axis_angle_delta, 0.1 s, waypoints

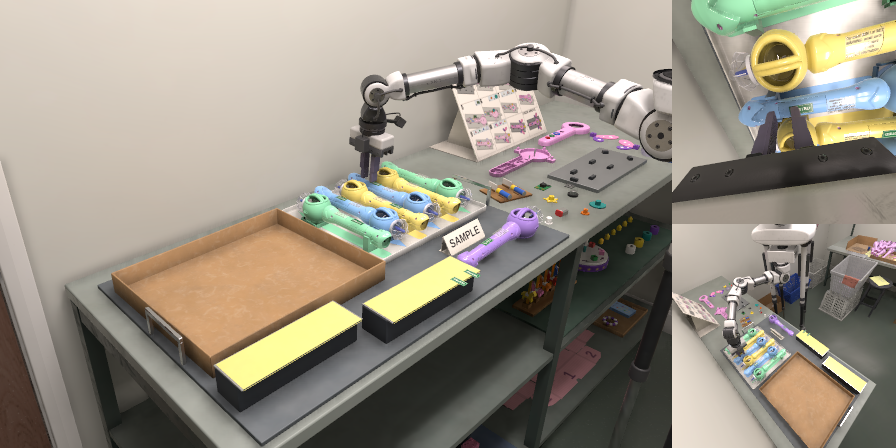R 885 -134 81, 6 -4 -100, -86 50 -7, 20. Base. Camera 579 1234 663, 25 -85 -46, -96 -28 0

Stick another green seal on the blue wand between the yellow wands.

position: 0.3 -0.1 -0.3; rotation: 0.38 0.93 0.00 0.3
base: 0.0 0.0 0.0
